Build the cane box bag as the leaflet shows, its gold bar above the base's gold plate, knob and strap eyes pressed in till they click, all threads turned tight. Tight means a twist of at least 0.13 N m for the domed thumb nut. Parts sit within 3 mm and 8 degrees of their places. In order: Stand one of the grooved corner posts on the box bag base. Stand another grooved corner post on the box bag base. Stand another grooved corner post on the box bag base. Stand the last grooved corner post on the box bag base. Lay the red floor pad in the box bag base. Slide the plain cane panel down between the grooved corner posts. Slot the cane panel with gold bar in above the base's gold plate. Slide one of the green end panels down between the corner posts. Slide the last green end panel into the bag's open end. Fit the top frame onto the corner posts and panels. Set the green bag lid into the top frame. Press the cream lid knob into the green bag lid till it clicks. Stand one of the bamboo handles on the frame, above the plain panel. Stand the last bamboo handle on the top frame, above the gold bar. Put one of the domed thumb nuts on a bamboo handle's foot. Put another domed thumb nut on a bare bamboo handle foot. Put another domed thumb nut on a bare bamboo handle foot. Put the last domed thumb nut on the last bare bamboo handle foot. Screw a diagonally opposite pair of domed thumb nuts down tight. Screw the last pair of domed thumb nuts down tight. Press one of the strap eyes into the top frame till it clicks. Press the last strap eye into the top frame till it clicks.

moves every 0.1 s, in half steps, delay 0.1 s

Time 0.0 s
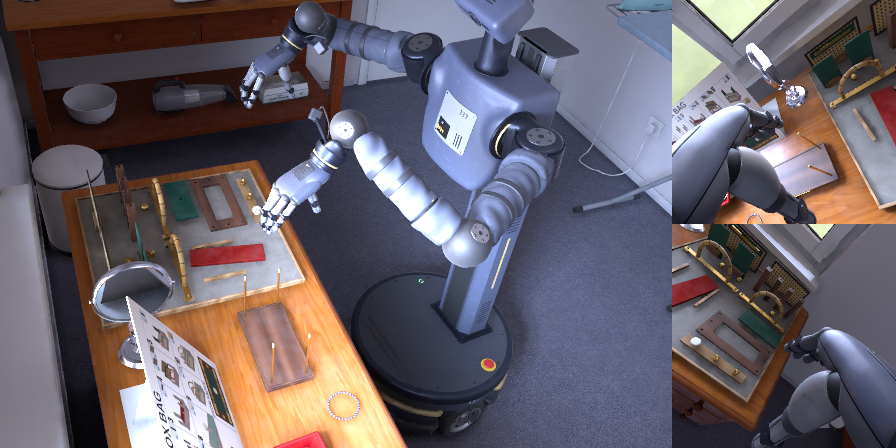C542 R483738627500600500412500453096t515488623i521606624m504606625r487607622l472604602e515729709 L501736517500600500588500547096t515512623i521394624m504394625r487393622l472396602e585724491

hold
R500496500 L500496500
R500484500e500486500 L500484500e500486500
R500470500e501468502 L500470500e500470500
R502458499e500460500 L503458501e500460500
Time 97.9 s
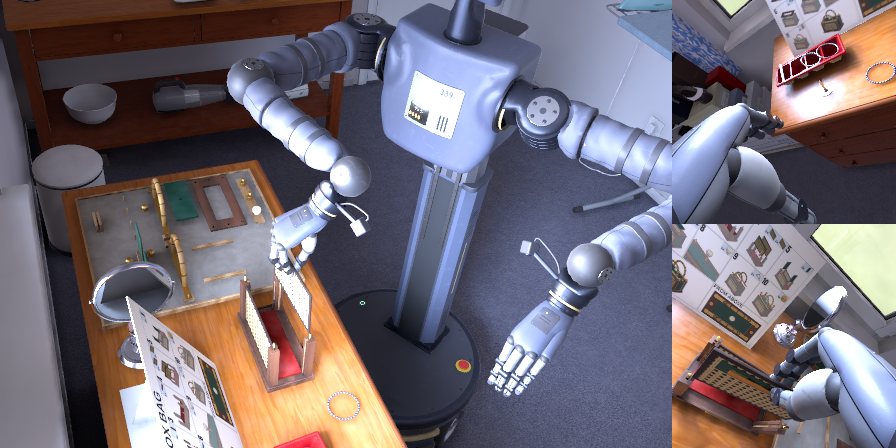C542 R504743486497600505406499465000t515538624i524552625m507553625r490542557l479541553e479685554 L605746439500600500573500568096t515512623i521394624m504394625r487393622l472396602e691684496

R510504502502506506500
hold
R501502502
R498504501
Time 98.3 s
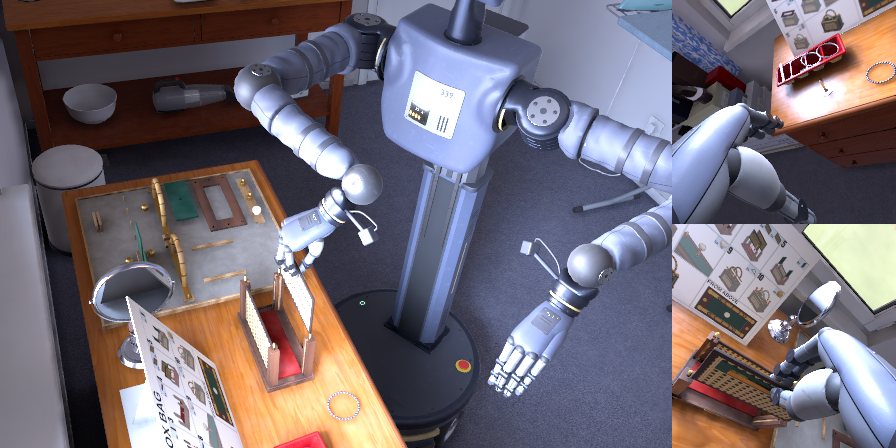C542 R506744487494600506405496468000t515538624i524552625m507553625r490542557l479541553e481685553 L605746439500600500573500568096t515512623i521394624m504394625r488393622l472396602e691684496

R500504500
R500504500
R500504500
R500506500
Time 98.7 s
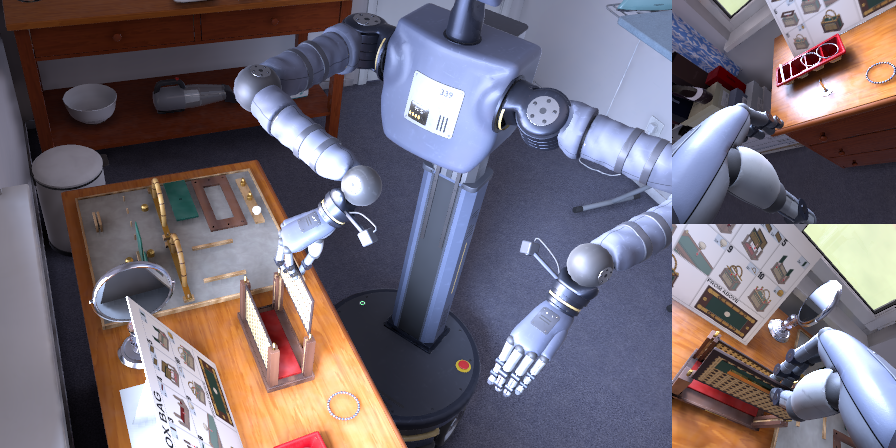C542 R506745487494600506405497468000t515538624i524552625m507553625r490542557l479541553e481686553 L605746439500600500573500568096t515512623i521394624m504394625r487393622l472396602e691684496

R500506500
hold
hold
R501500502
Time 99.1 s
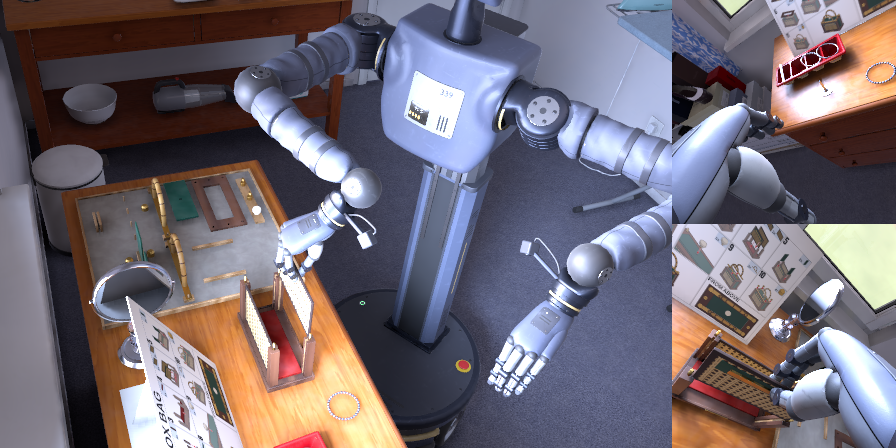C542 R506746486494600506405497468000t515538624i524552625m507553625r490542557l479541553e481687552 L605746439500600500573500568096t515512623i521394624m504394625r487393622l472396602e691684496

hold
hold
R499500498
R501500497503502501500
hold
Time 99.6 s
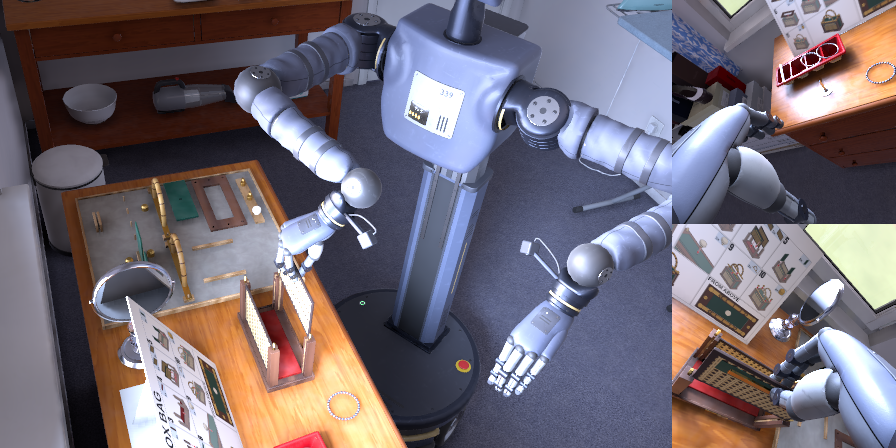C542 R506746486494600506405497469000t515538624i524552625m507553625r490542557l479541553e481687552 L605746439500600500573500568096t515512623i521394624m504394625r487393622l472396602e691684496

R502500499500500500500
R501502502497500499500
R499504503
R497504503497500499500
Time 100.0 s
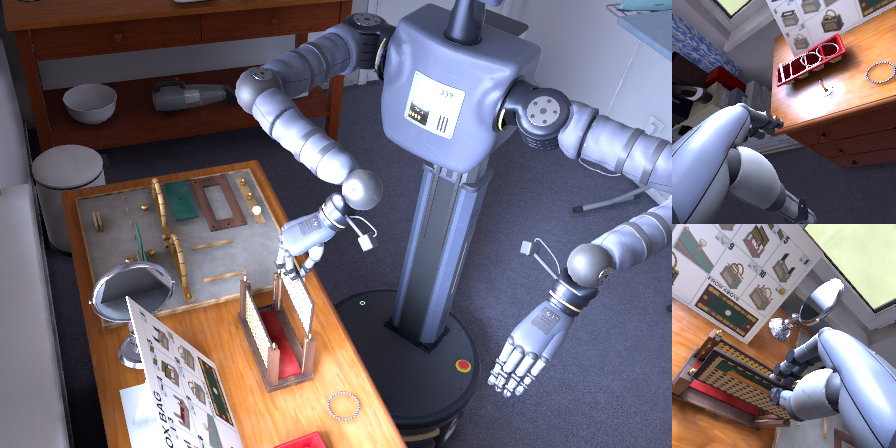C542 R506747486494600506405497469000t515538624i524552625m507553625r490542557l479541553e481687552 L605746439500600500573500568096t515512623i521394624m504394625r487393622l472396602e691684496

R498504505497500499500
R499502503497500499500e494496502
Re498494501
hold
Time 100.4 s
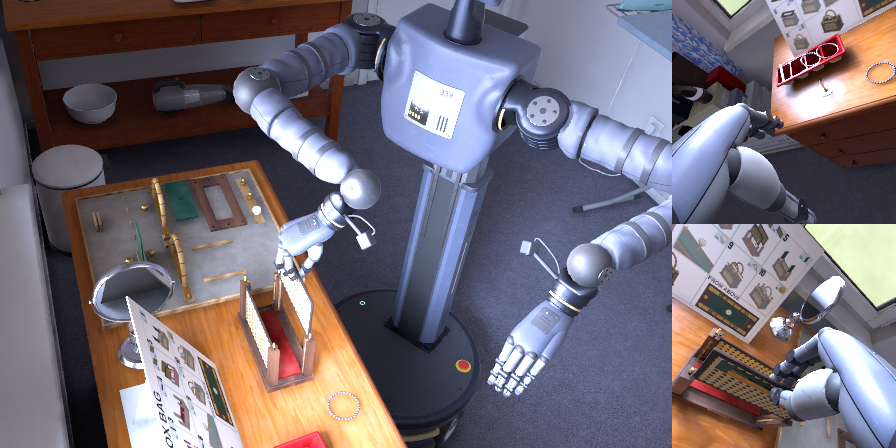C542 R506747487495600504405497469000t515538624i524552625m507553625r490542557l479541553e480687553 L605746439500600500573500568096t515512623i521394624m504394625r487393622l472396602e691683496

hold
R499520503497500499500
R498542505
R499560503497500499500
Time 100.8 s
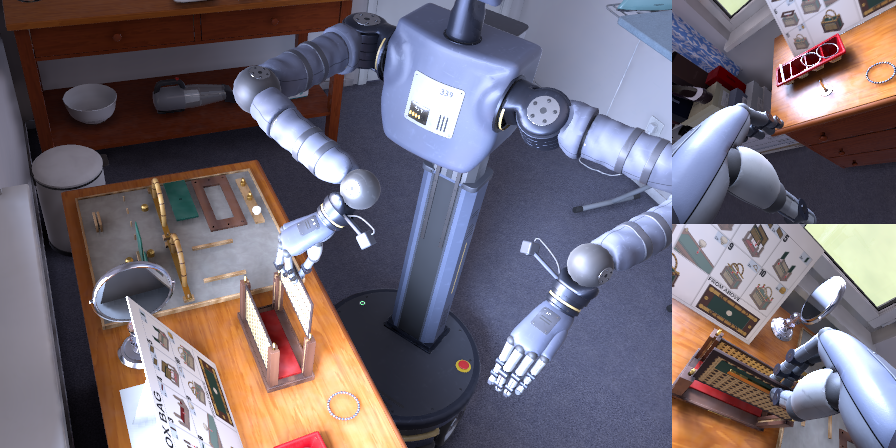C542 R506750487495600504405497469000t515538624i524552625m507553625r490542557l479541553e480690553 L605746439500600500573500568096t515512623i521394624m504394625r487393622l472396602e691683496

R500566500
R500572500e507532497
R500570500
R501560502
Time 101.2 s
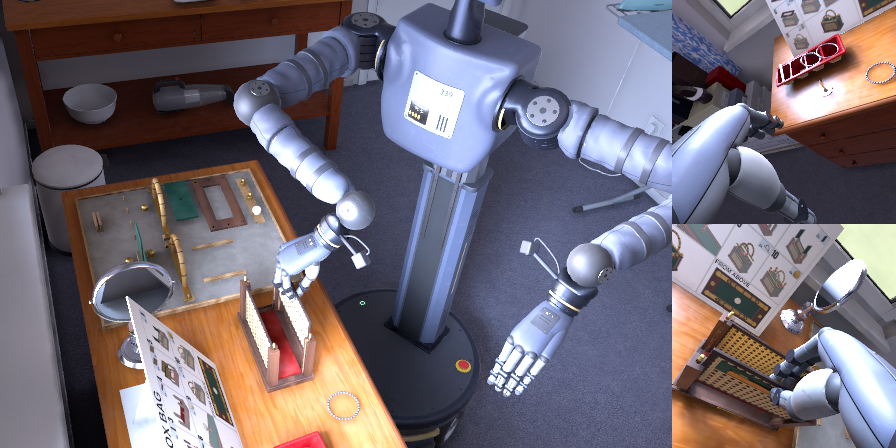C542 R505765487496600503405497469000t515538624i524552625m507553625r490542557l479541553e481697553 L605746439500600500573500568096t515512623i521394624m504394625r487393622l472396602e691684496

R501546502
R501524502
R500506500
Rt503508497
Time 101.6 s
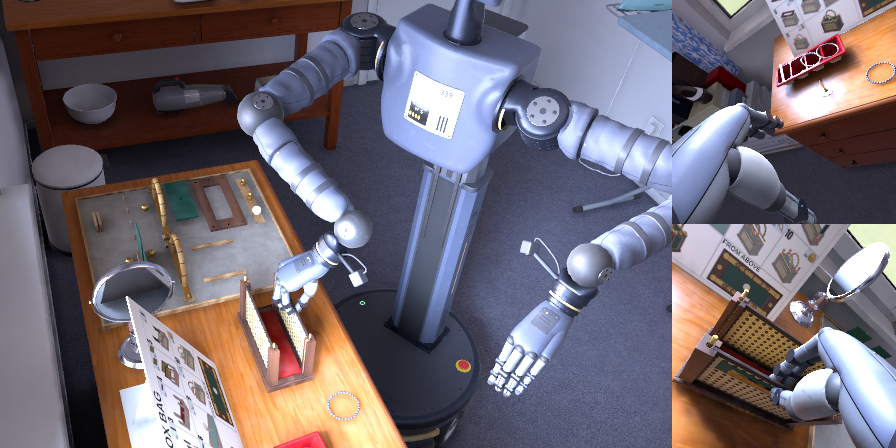C542 R505773487496600503405497469000t515538624i524552625m507553625r490542557l479541553e482701553 L605746439500600500573500568096t515512623i521394624m504394625r487393622l472396602e691684496

hold
Rt502506499i499497499m500499500
Rt500502500i500499500
Rt500499500i500501500m500501500
Rt500498500i500502500m500502500
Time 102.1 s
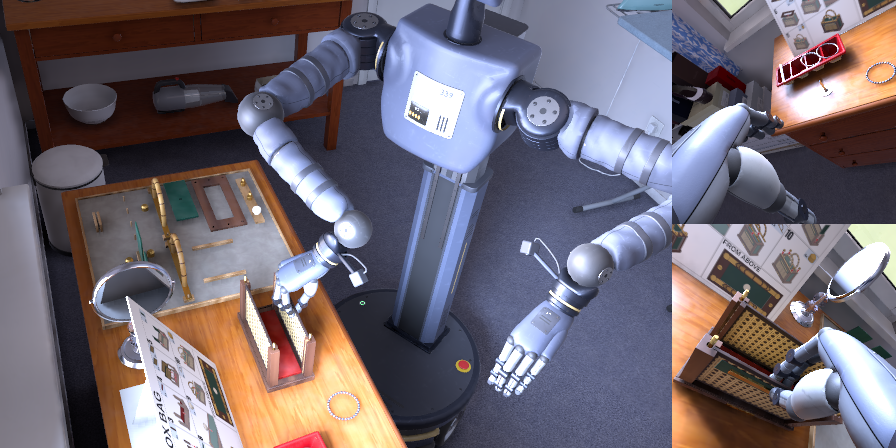C542 R506773487496600503405497469001t515537625i525552626m507554626r490542557l479541553e482701553 L605746439500600500573500568096t515512623i521394624m504394625r487393622l472396602e691684496

Rt500497500i500504500m500503500
Rt500496500i500504500m500504500
Rt500492500i500511500m500509500r500499504l500500502
Rt500494500
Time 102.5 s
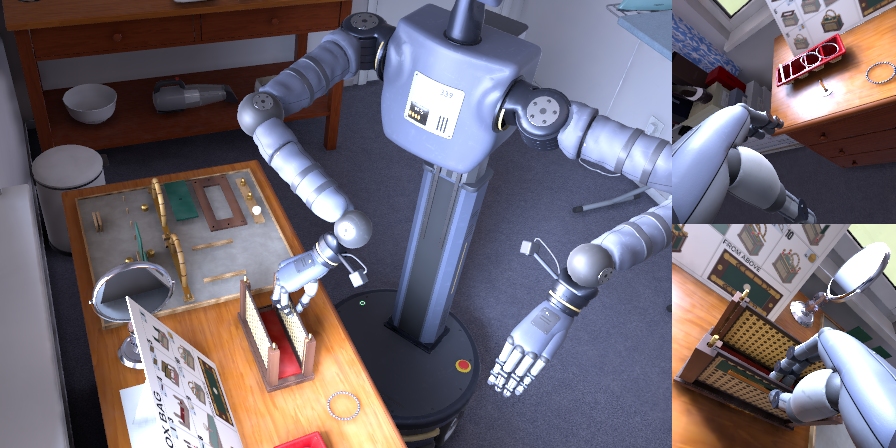C542 R506773487496600503405497469009t515533624i524557625m507558625r490542557l478541553e482701553 L605746439500600500573500568096t515512623i521394624m504394625r487393622l472396602e691684496

Ri499507500l501497503
Rr500500502l501498503
Rr500500502l501499503
Rr500500502l500500502
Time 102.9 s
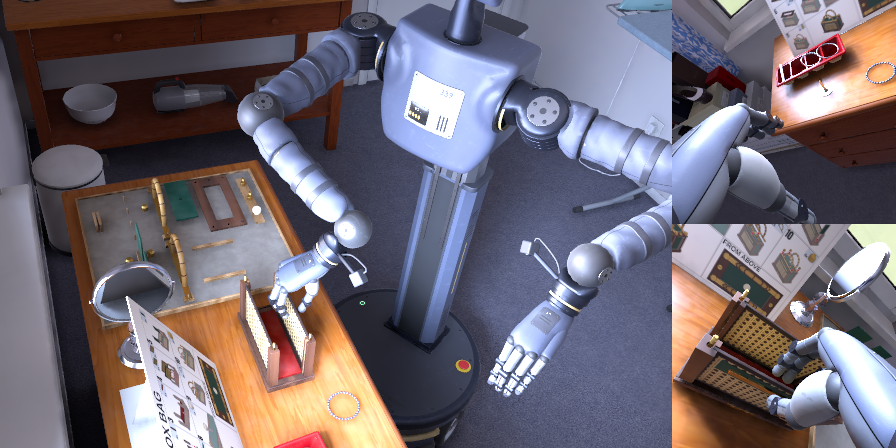C542 R506773487496600503405497469022t515528624i523565626m507565625r490541562l479539557e482701553 L605746439500600500573500568096t515512623i521394624m504394625r487393622l472396602e691684496

R500496500r500500502l500500502
R500470500r500500502
R497444503
R482444519r500499501e473460518
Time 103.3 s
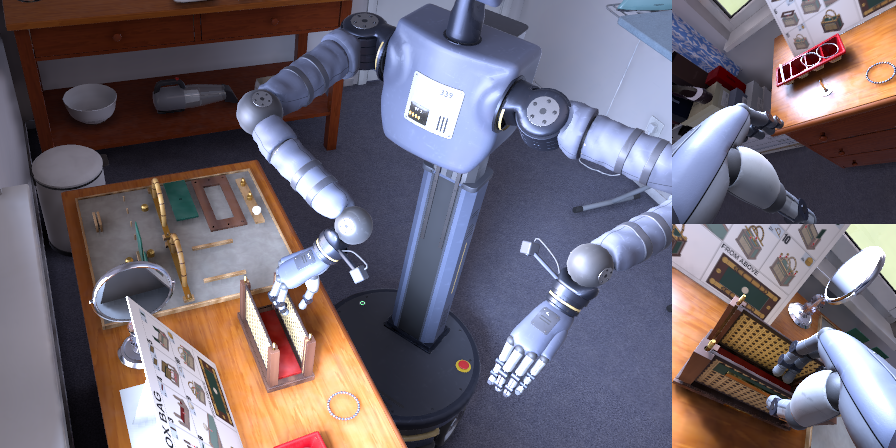C542 R505767487496600503405497469022t515528624i523566626m507565625r490541565l479539559e481698553 L605746439500600500573500568096t515512623i521394624m504394625r487393622l472396602e691684496

R463460535r500499501l500500501
R441472549500498500500
R426480556499498498500
R416486553499498498500e440482578
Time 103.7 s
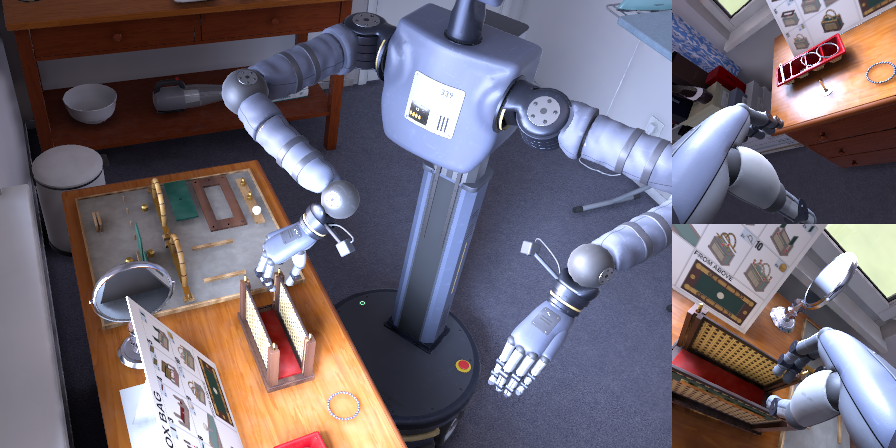C542 R494760497496600502405497469022t515528624i523566626m507565625r490540566l479539560e470692565 L605746439500600500573500568096t515512623i521394624m504394625r487393622l472396602e691684496

R413490550501496497500e447482579
R410492545e452482581
R409494541499498498500e460488580
R408496535499496498500e466486578
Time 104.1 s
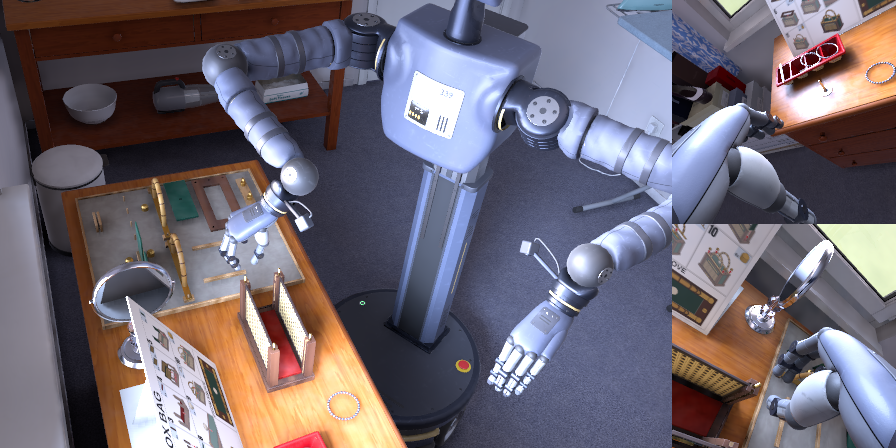C542 R474758507498600502406498466022t515528624i523566626m507565625r490540566l479539560e460689582 L605746439500600500573500568096t515512623i521394624m504394625r488393622l472396602e691683496

R404498530499496498500
R402502525499498498500
R401502518497498499500
R402508516e490498543
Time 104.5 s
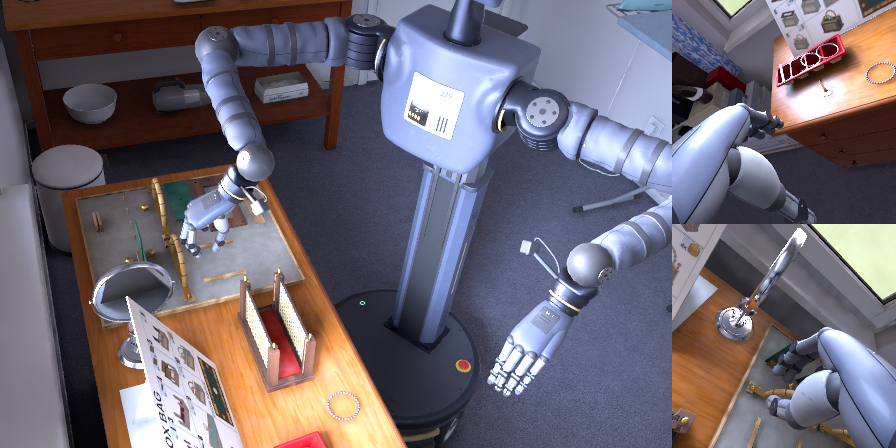C542 R453759513499600501407500464022t515528624i523566626m507565625r490540566l479539560e455688596 L605746439500600500573500568096t515512623i521394624m504394625r487393622l472396602e691684496

R403512511499498498500e494498531
R404518504499496498500e497508519
R410524499e499514507
R434530498e501514497
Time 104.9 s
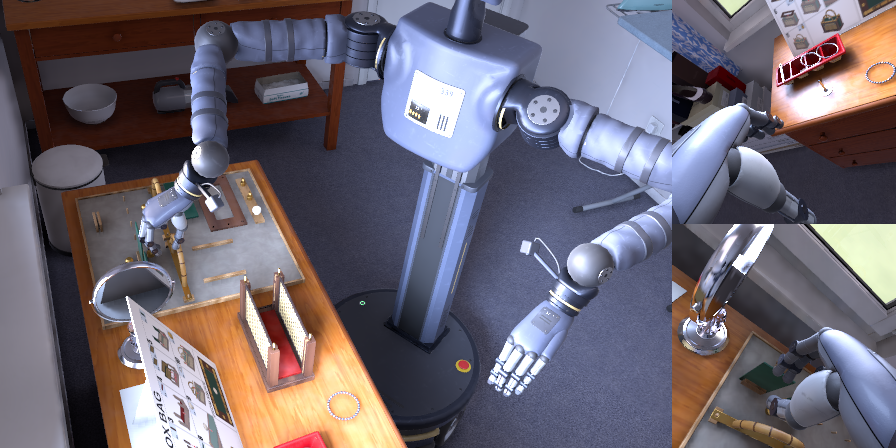C542 R432762514500600501407501462022t515528624i523566626m507565625r490540566l479539560e454689601 L605746439500600500573500568096t515512623i521394624m504394625r487393622l472396602e691683496

R460534498e502516495
R481520497
hold
hold
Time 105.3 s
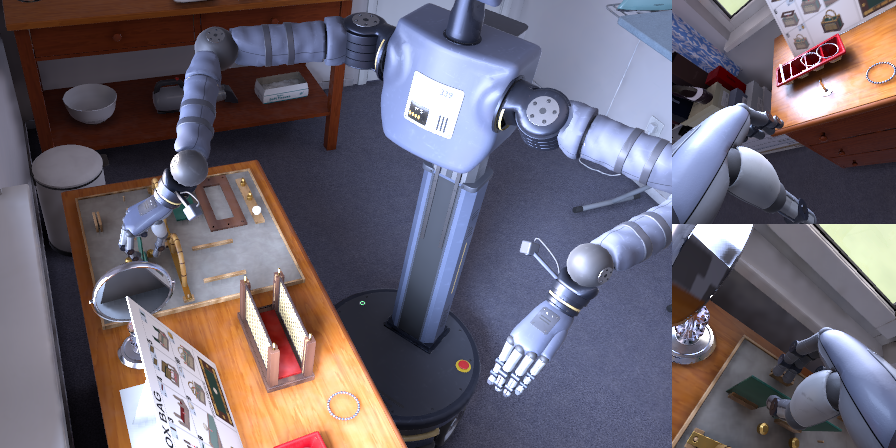C542 R427767514500600500407500462022t515528624i523566626m507565625r490540566l479539560e454692600 L605746439500600500573500568096t515512623i521394624m504394625r487393622l472396602e691684496

R500500500
hold
R500502500
R499514498
R497528499
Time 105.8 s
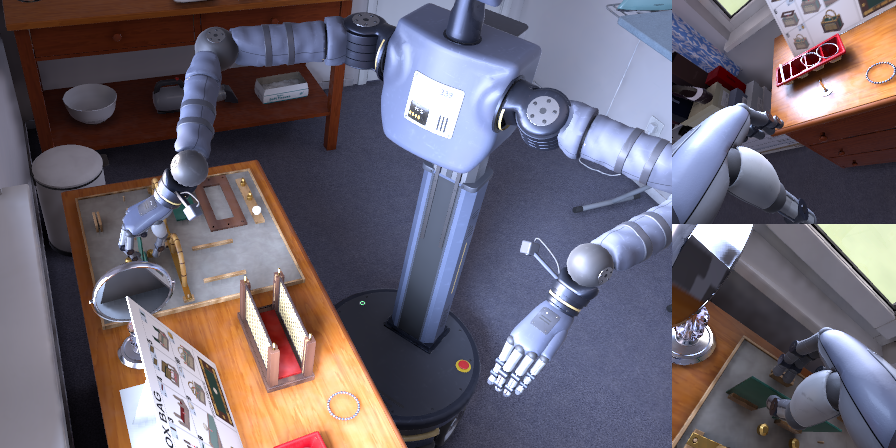C542 R427768513500600500407500462022t515528624i523566626m507565625r490540566l479539560e455692599 L605746439500600500573500568096t515512623i521394624m504394625r487393622l472396602e691684496

R497532499
R499528498
R500518500
hold
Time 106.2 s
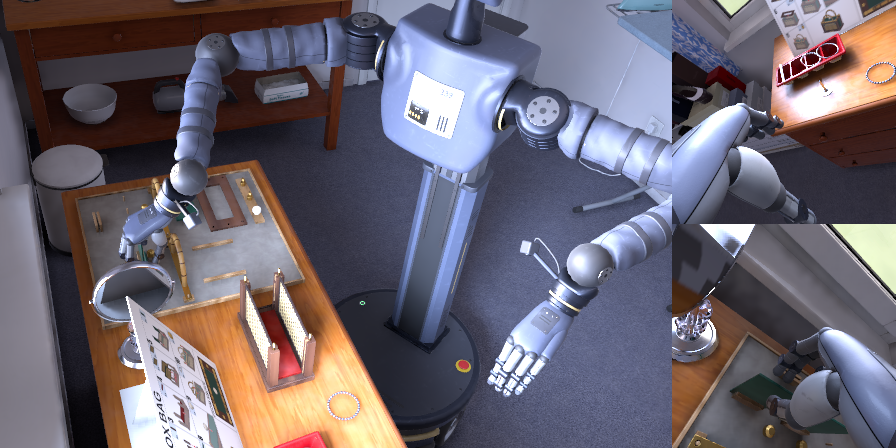C542 R426774513500600500407500462022t515528624i523566626m507565625r490540566l479539560e455695598 L605746439500600500573500568096t515512623i521394624m504394625r487393622l472396602e691684496

hold
hold
Rt500505500i500495500m500494500
hold
Rt500505500i500494500m500494500
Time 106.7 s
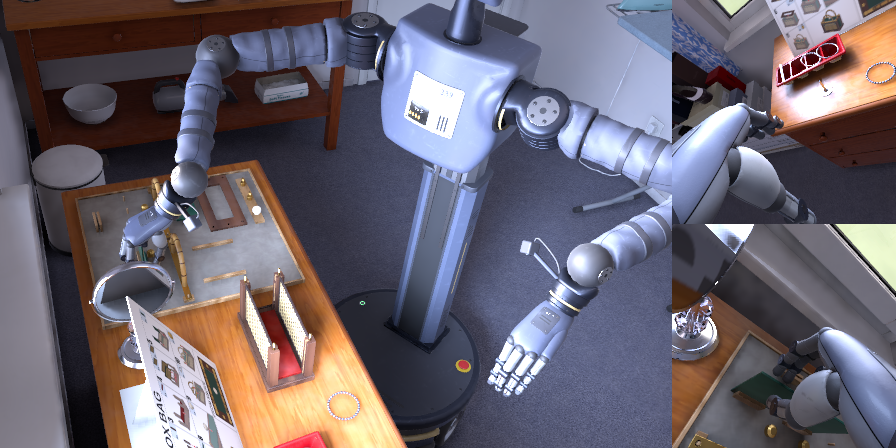C542 R426774513500600500407500462017t515531625i524563626m507562626r490540566l479539560e455695598 L605746439500600500573500568096t515512623i521394624m504394625r487393622l472396602e691684496

Rt500505500i500494500m500494500
Rt500505500i500494500m500494500
Rt500505500i500494500m499494500
Rt500505500i500494500m499495500
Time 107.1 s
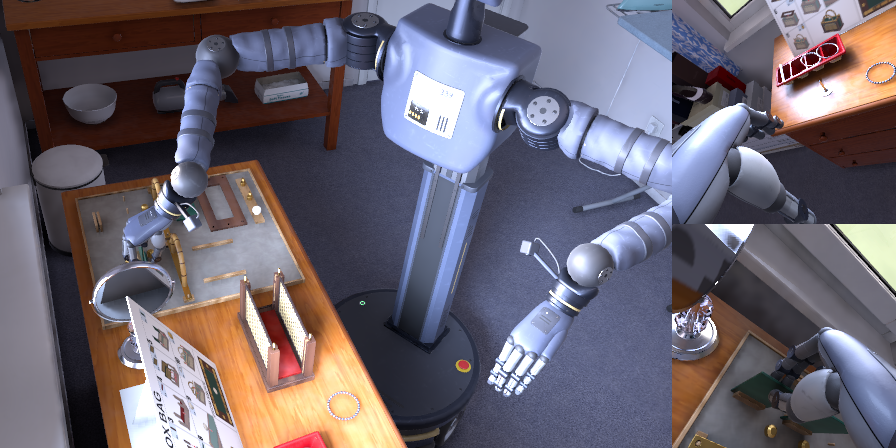C542 R426774513500600500407500462003t515537625i524556626m507554626r490540566l479539560e455695598 L605746439500600500573500568096t515512623i521394624m504394625r487393622l472396602e691684496

Rt500502499i500498499m500498499
Rt500506497i499498498m500497497r500500499l500501498
Rt500508497i499498498m500497497r500500497l501500497
Rm500496498l501500497
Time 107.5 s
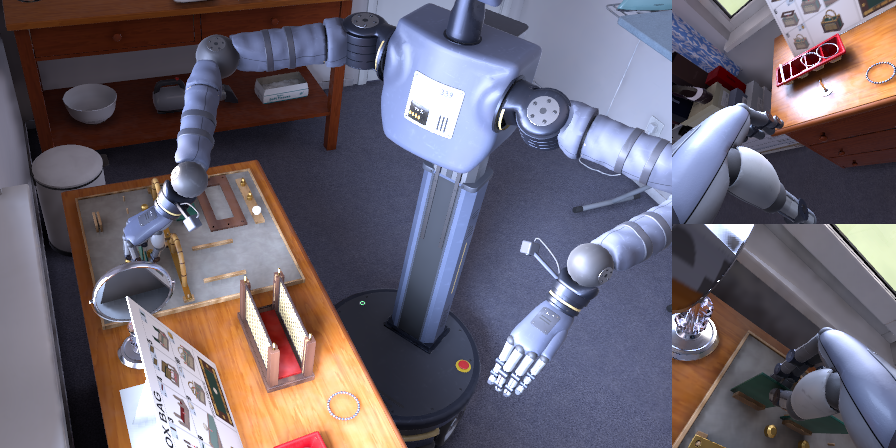C542 R426774513500600500407500462000t515538624i523553625m506553625r490540565l479539559e455695598 L605746439500600500573500568096t515512623i521394624m504394625r487393622l472396602e691684496

Rt501507498i500497499r500500497l501500497
Rr500500497
Rr500500497l500500498
hold
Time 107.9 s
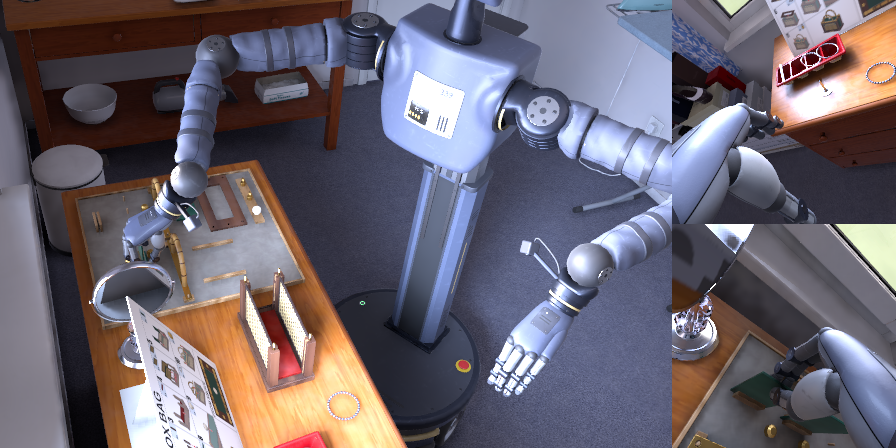C542 R426774513500600500407500462000t515538624i524553625m507553625r490540561l479539555e455695598 L605746439500600500573500568096t515512623i521394624m504394625r487393622l472396602e691684496

R500498500i499497499r500501498l500501498
hold
R500484500
R500464500m499495498r499501499l500501499
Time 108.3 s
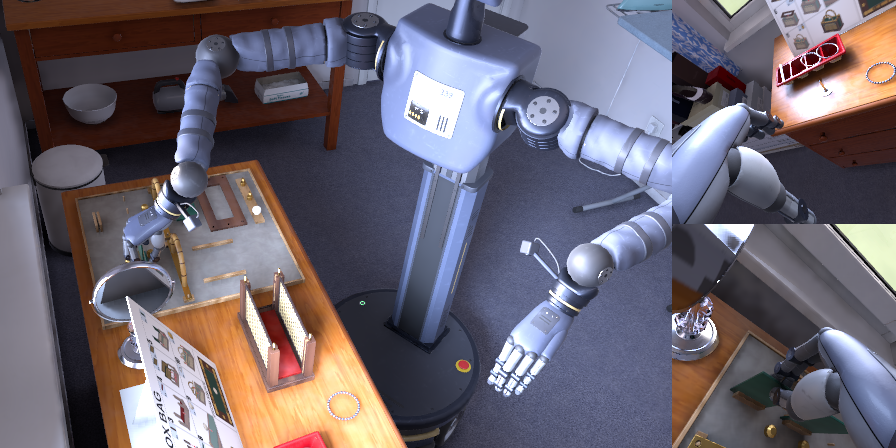C542 R426773513500600500407500462000t515538624i524553625m507553625r491541559l479540553e455695598 L605746439500600500573500568096t515512623i521394624m504394625r487393622l472396602e691684496

R508440503500496500500
R524418509500492500500e493458534
R544412516498484501500e491454541
R567420519498472501500e494460548
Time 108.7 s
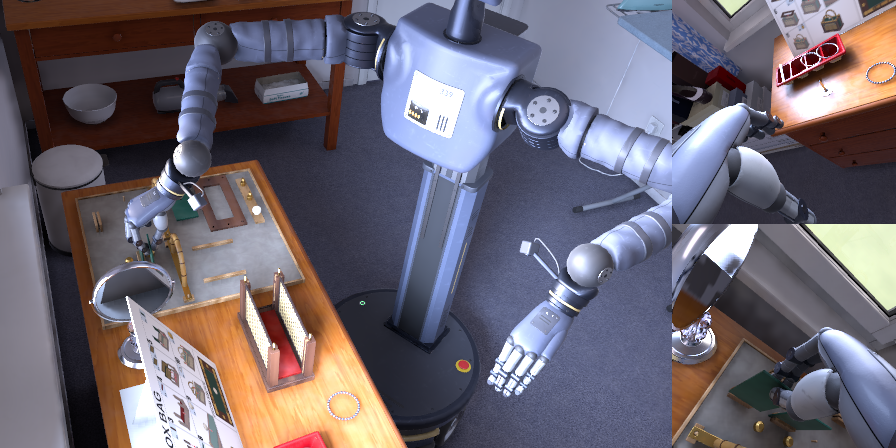C542 R431757515499600499410499456000t516538624i524553625m507552625r490542558l479541552e454687605 L605746439500600500573500568096t515512623i521394624m504394625r487393622l472396602e690683496

R582432515501464502500
R592440506501460502500
R598448495501456502500
R601454483501452502500
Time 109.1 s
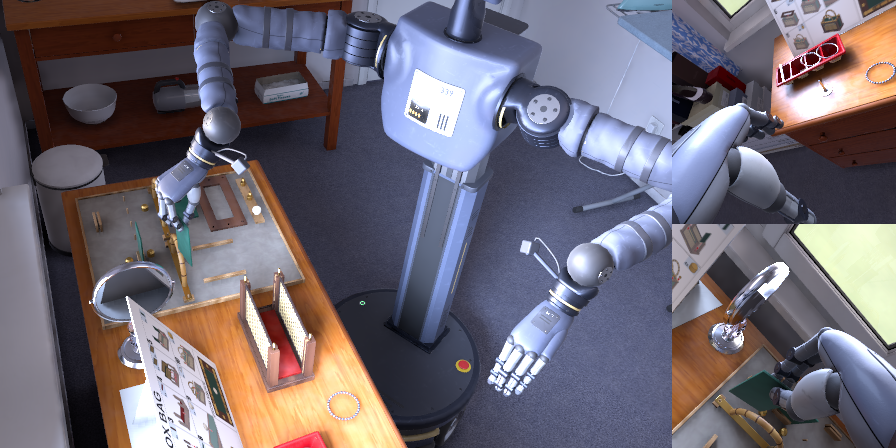C542 R451743516497600499427497432000t516538624i524553625m507552625r490542558l479541552e453682612 L605746439500600500573500568096t515512623i521394624m504394625r487393622l472396602e690683496

R600460470501450502500e504478479
R600466459501448502500e506476463
R596472450502448504500e506480454
R592476441502448504500e510482441
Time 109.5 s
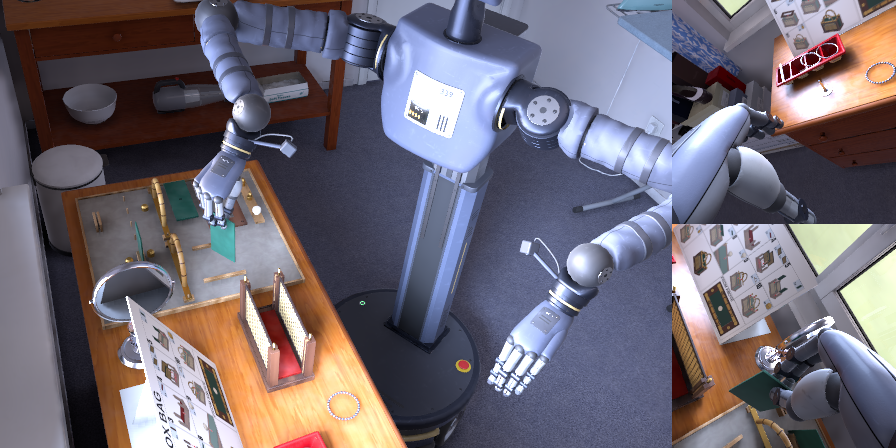C542 R472736508495600498458496409000t516538624i524553625m507552625r490542558l479541552e454677606 L605746439500600500573500568096t515512623i521394624m504394625r487393622l472396602e691684496

R586480433502448504500
R581484424502448504500
R576492419501450502500
R570498416501452502500e530496413
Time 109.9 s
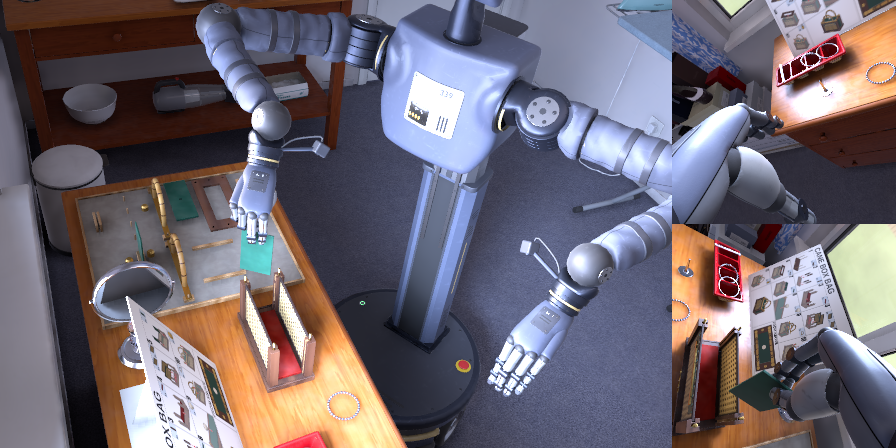C542 R490733492493600498496498400000t516538624i524553625m507552625r490542558l479541552e458675589 L605746439500600500573500568096t515512623i521394624m504394625r487393622l472396602e691684496

R564504412502456504500
R560508407502458504500
R554520407501462502500
R545532411501468502500
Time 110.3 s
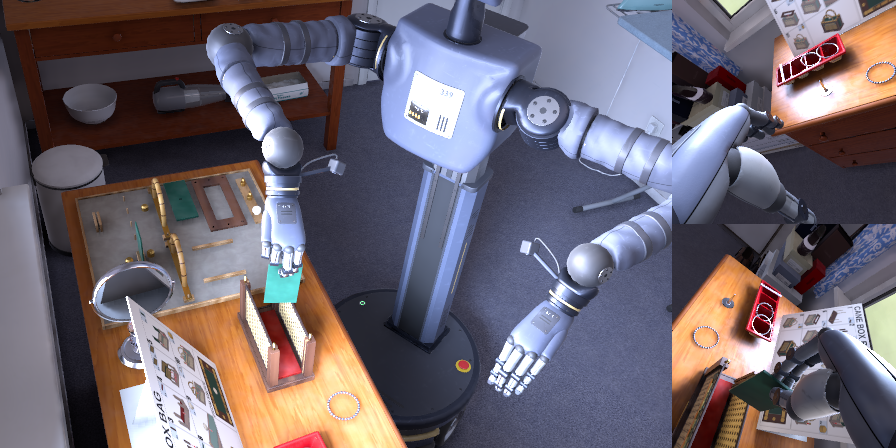C542 R504734472491600497528500404000t516538624i524553625m507552625r490542558l479541552e467678569 L605746439500600500573500568096t515512623i521394624m504394625r487393622l472396602e691684496

R533540429501478502500
R519544457498490501500
R505534481498498501500e514518483
Re506500493
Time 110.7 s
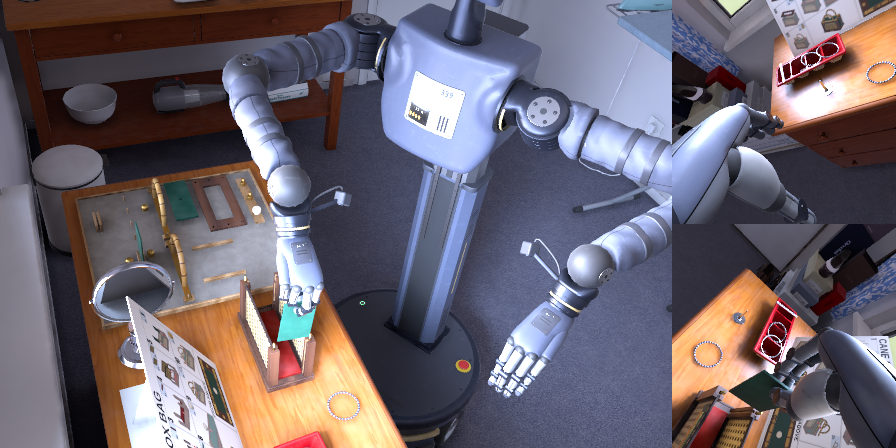C542 R509743461491600497538501407000t516538624i524553625m507552625r490542558l479541552e475685558 L605746439500600500573500568096t515512623i521394624m504394625r487393622l472396602e691683496

R498502501
hold
hold
R499504507496496500500
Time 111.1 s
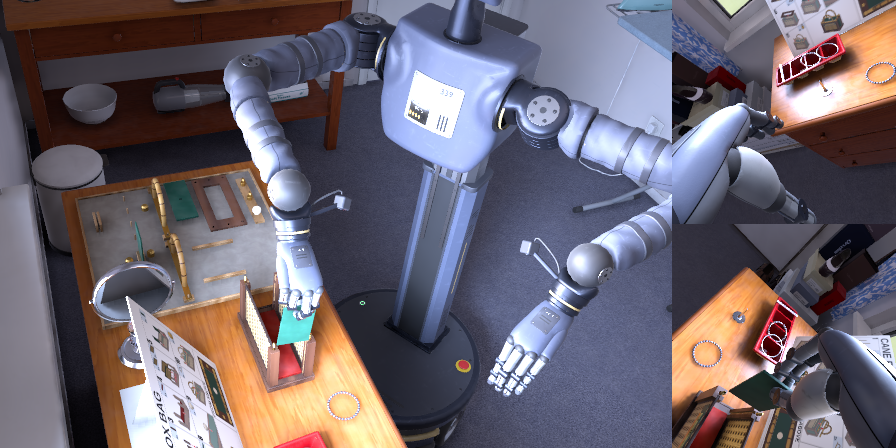C542 R509743461491600496538500407000t516538624i524553625m507552625r490542558l479541552e475684558 L605746439500600500573500568096t515512623i521394624m504394625r487393622l472396602e691683496

R499508513494492501500
R500508515496492500500
R500506511497494499500
hold
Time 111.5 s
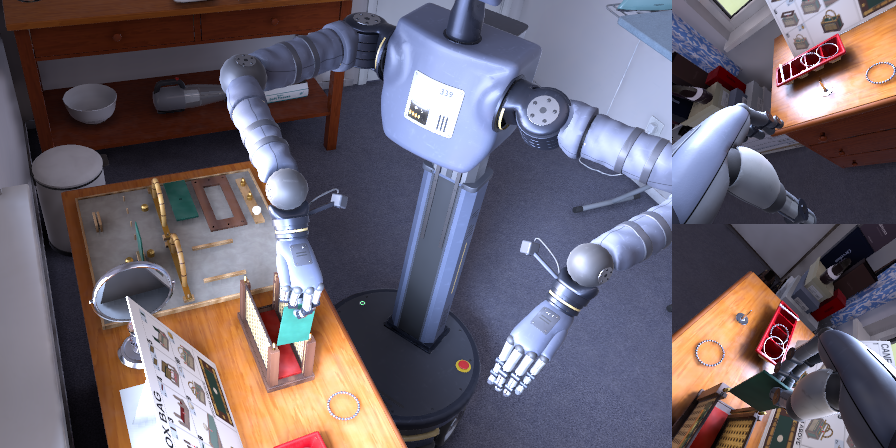C542 R508745463491599492542497410000t516538624i524553625m507552625r490542558l479541552e472686561 L605746439500600500573500568096t515512623i521394624m504394625r487393622l472396602e691683496

R501502502498498501500
R501502502
R499506503500500500500
R498506501
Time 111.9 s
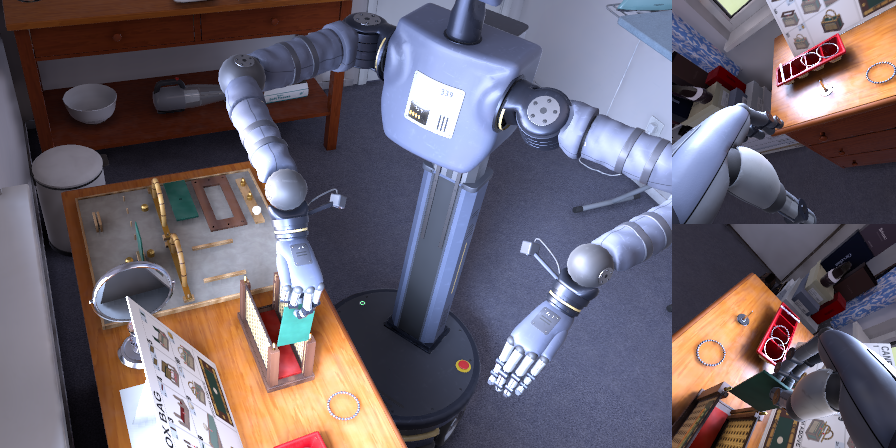C542 R509745463491599492543496410000t516538624i524553625m507552625r490542558l479541552e472686562 L605746439500600500573500568096t515512623i521394624m504394625r487393622l472396602e691683496

R500506500
R502504499
hold
hold
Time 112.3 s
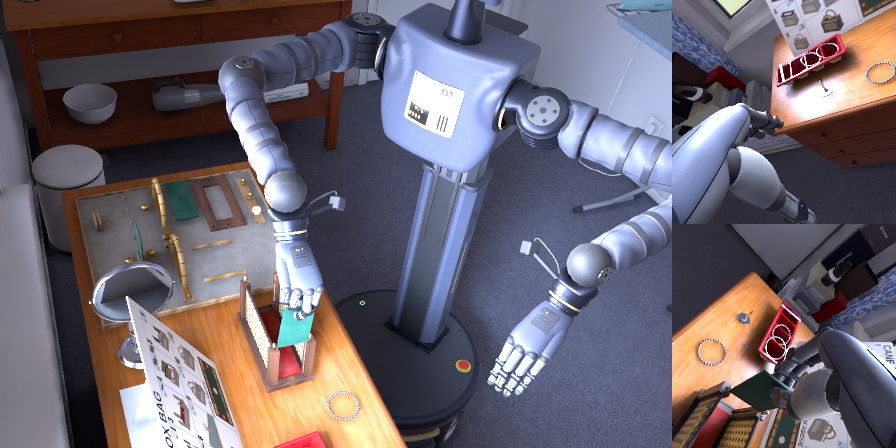C542 R509746463491599492543496410000t516538624i524553625m507552625r490542558l479541552e472687561 L605746439500600500573500568096t515512623i521394624m504394625r487393622l472396602e691683496

hold
R501500502
hold
R501500502
R500500500
R497502499501500497500
R495502498502500495500
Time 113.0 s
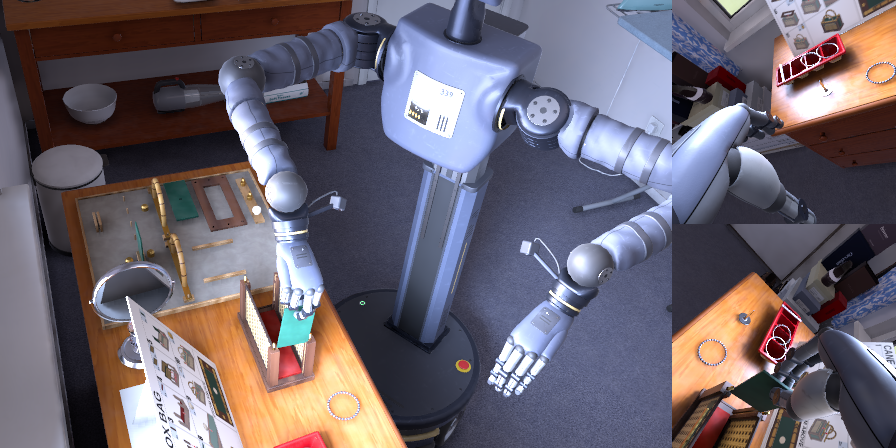C542 R509746463491599492543496410000t516538624i524553625m507552625r490542558l479541552e472687562 L605746439500600500573500568096t515512623i521394624m504394625r487393622l472396602e691683496

R490504498503500492500
R490504498503500492500
R495502498502500495500
hold
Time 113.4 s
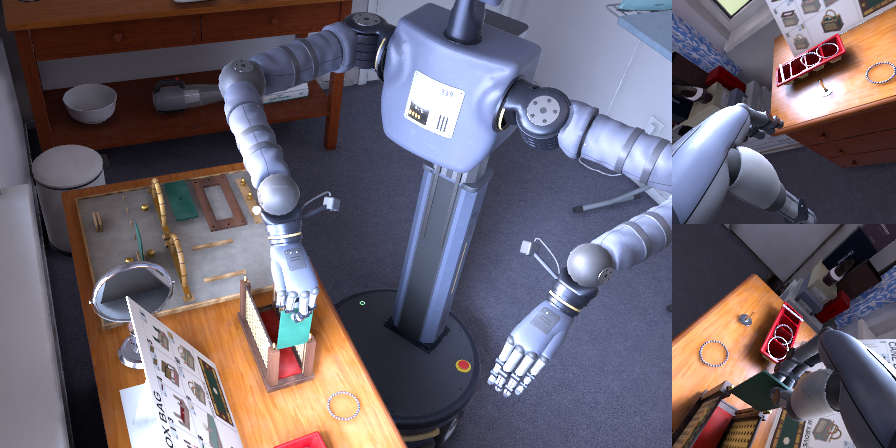C542 R507747463496600494543496410000t516538624i524553625m507552625r490542558l479541552e472689562 L605746439500600500573500568096t515512623i521394624m504394625r487393622l472396602e691683496

hold
R497520499501500497500
R495542498502500495500
R496560500
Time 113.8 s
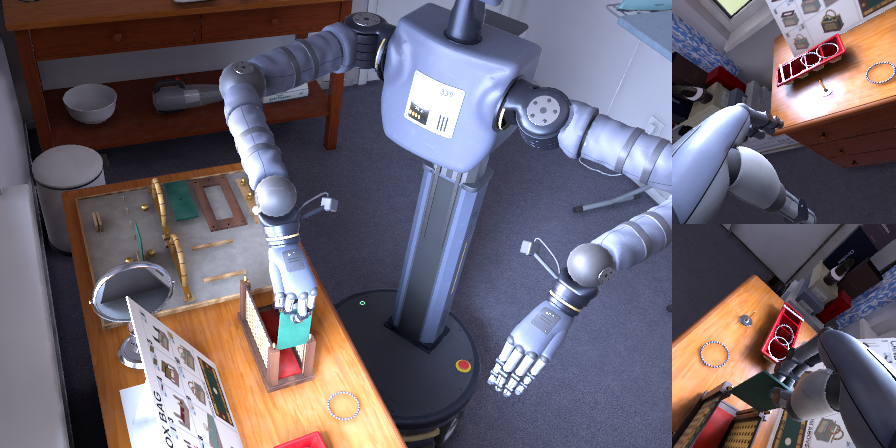C542 R507750463498600495543496410000t516538624i524553625m507552625r490542558l479541552e473693561 L605746439500600500573500568096t515512623i521394624m504394625r487393622l472396602e691683496

R497568499
R498572501e509536496
R499570503e510532493
R498560501
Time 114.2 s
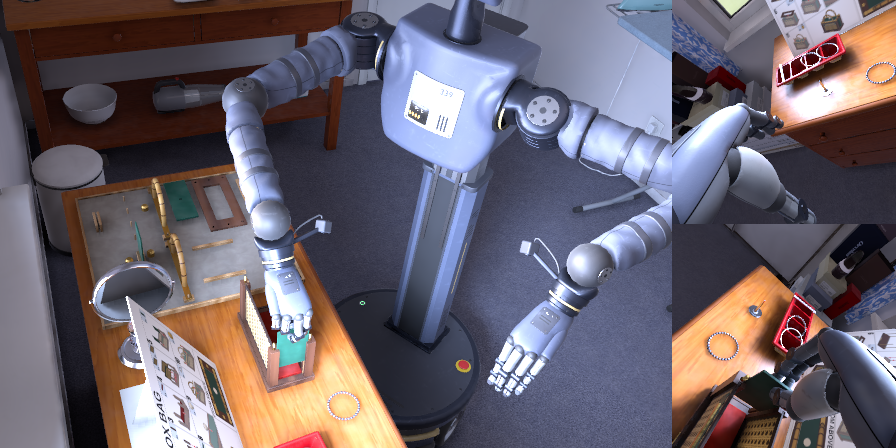C542 R506765462499600495543496410000t516538624i524553625m507552625r490542558l479541552e475701560 L605746439500600500573500568096t515512623i521394624m504394625r487393622l472396602e691684496

R500548500
R500526500
hold
hold
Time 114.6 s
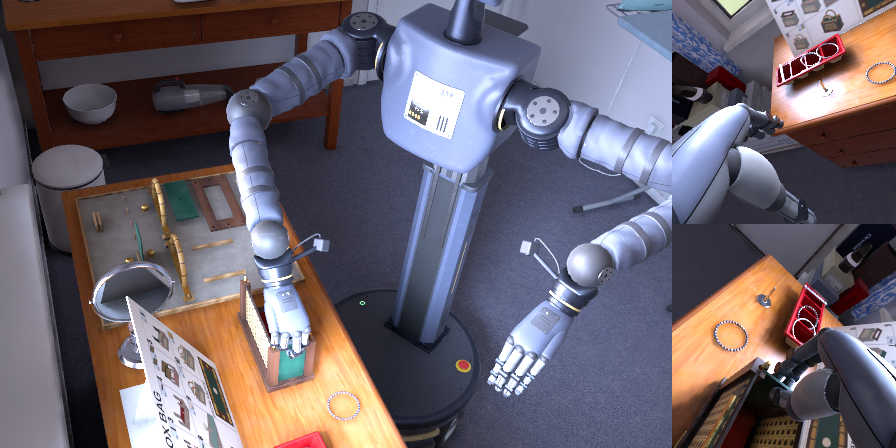C542 R506773462499600495543496410000t516538624i524553625m507552625r490542558l479541552e476705560 L605746439500600500573500568096t515512623i521394624m504394625r487393622l472396602e691684496

hold
R500500500500498500500t500504499i500499500m500498499
Rt501500500i500500501m500499500
Rt500498500i500501500m500502500
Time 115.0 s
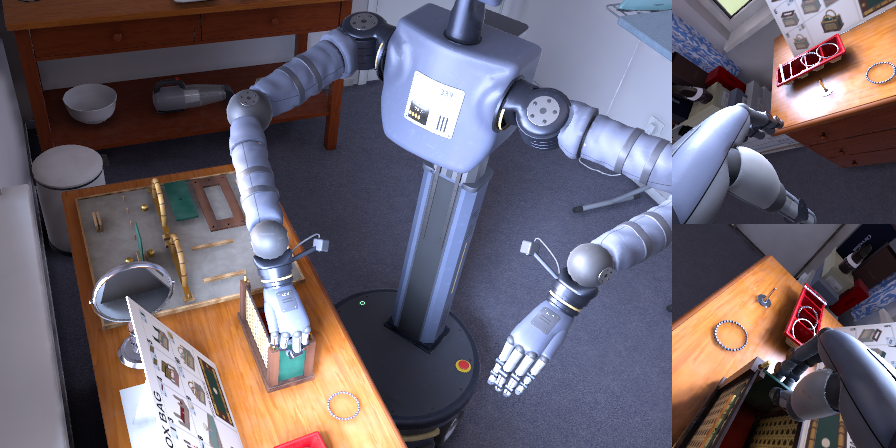C542 R506773462499600495544496410001t516538624i524554626m507553626r490542558l479541552e476705560 L605746439500600500573500568096t515512623i521394624m504394625r487393622l472396602e691684496

Rt500497500i500503499m500503500
Rt500496500i500506500m500504500
Rt500493500i500509500m500510500r500500502l500500502
Ri500508500m500510500r500498503l500500503
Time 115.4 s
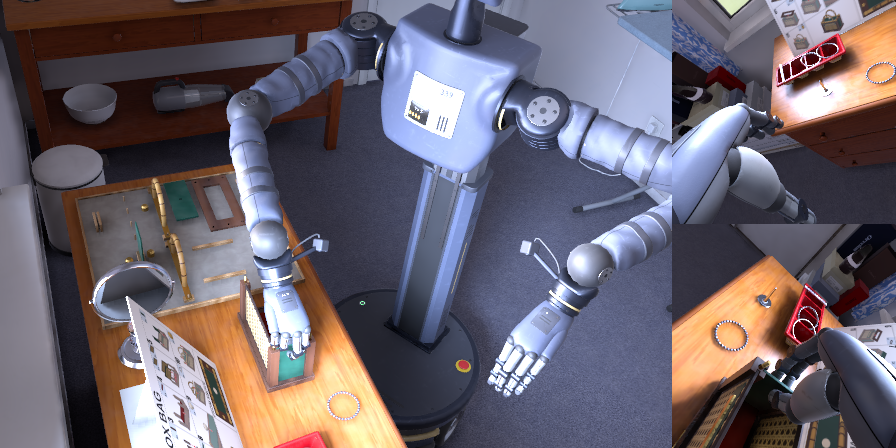C542 R506774462499600495544496410012t516533624i524560626m507558626r490542559l478541553e476705560 L605746439500600500573500568096t515512623i521394624m504394625r487393622l472396602e691684496

R501500502t499496500r500497504l500499503
Rr500498503l500500503
Rl500500502
R500482500t500499500r500500502l500500502
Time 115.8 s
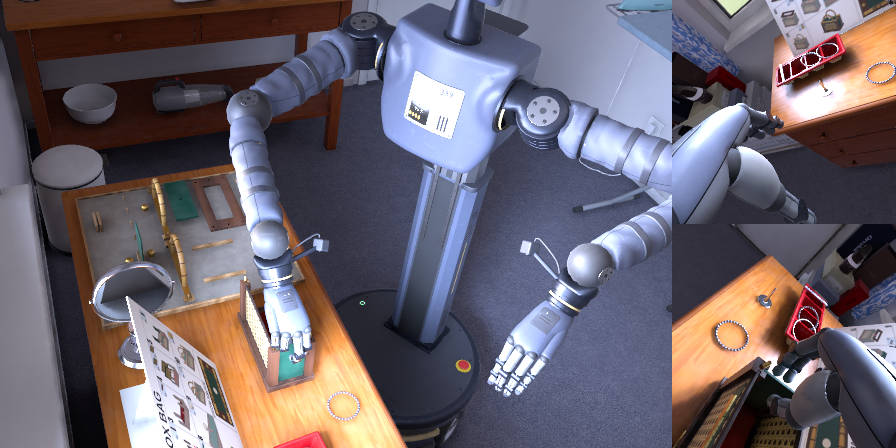C542 R506774463499600495544496410021t515529624i524565625m507565626r490539563l478541557e476705560 L605746439500600500573500568096t515512623i521394624m504394625r487393622l472396602e691684496

R500454500
R490442513500502500500
R475454539500506500500r500501501l501500501
R456470565500516500500r500501501e447460560
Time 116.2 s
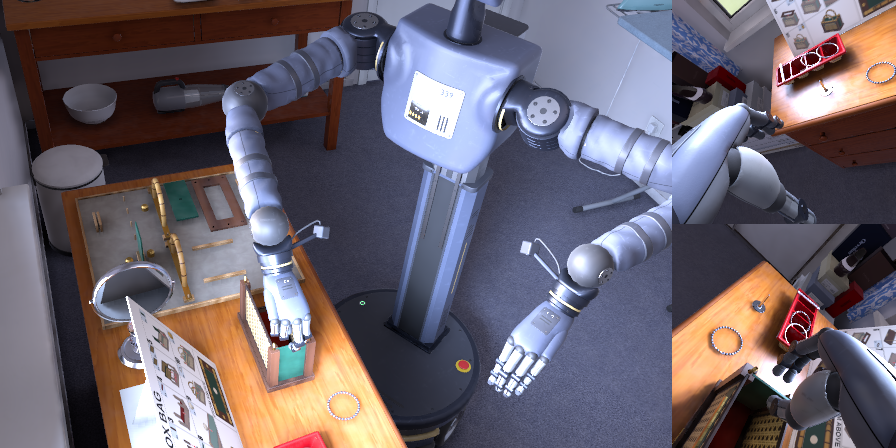C542 R504764466499600495542496409022t515528624i524565625m507565626r490539564l478540558e471699564 L605746439500600500573500568096t515512623i521394624m504394625r487393622l472396602e691684496

R442480579501526497500r500501501l500499501e443460576
R436486584501534497500r500501501l500499501
R435490587501540497500
R433490583501544497500
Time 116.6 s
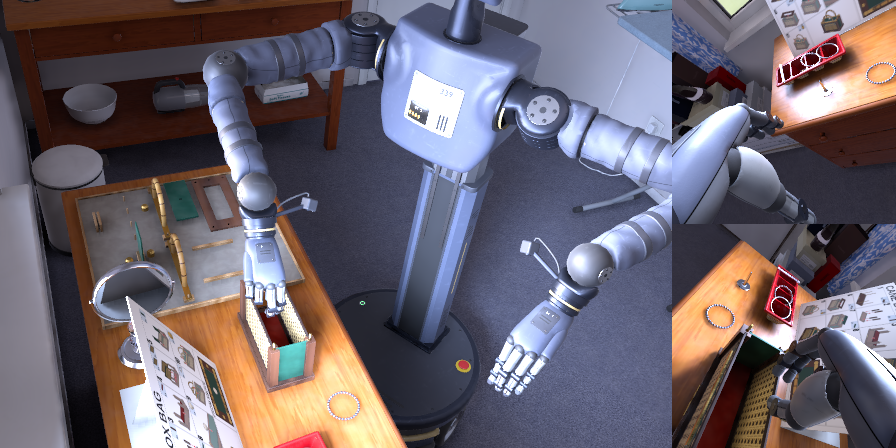C542 R491760484499600495518495402022t515528624i524565625m507565626r490540566l478539559e459692583 L605746439500600500573500568096t515512623i521394624m504394625r487393622l472396602e691683496

R430492580501548497500
R427494579502552499500
R425496578502552499500e483496581
R421496575501552497500e488496575
